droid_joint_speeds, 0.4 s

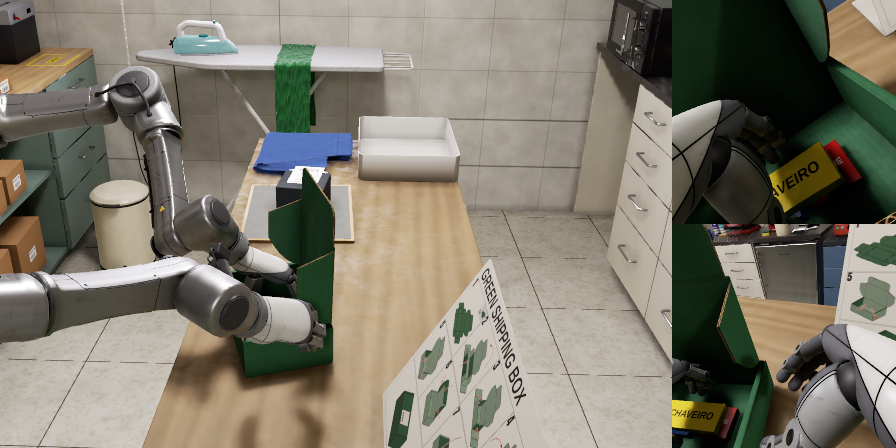R joints 81 84 -89 109 101 -24 56, 678 -299 127, -5 67 -74, 99 -5 -11, 57, tips 13 14 134, 25 88 135, 6 88 135, -11 89 132. L joints 102 17 -105 89 61 -65 111, 687 -125 38, 1 1 -100, -100 -8 -1, 68, tips 12 -8 134, 25 -93 136, 7 -92 135, -11 -94 132. Torso joints 664. Base. Camera 562 -1269 792, 19 88 -44, 98 -20 1

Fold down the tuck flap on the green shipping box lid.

[0.00, 0.00, 0.00, 0.00, 0.00, 0.00, 0.00, 0.45, 0.000, 0.000, 0.000, 0.000, 0.000, 0.000, 0.000, 0.000, 0.000, 0.000, 0.000, 0.000, 0.03, 0.02, 0.03, 0.03, 0.03, -0.02, -0.02, 0.33, 0.000, -0.002, 0.000, 0.000, 0.000, 0.000, 0.000, 0.000, 0.000, 0.000, 0.000, 0.000, 0.000, 0.000, 0.000, 0.000]
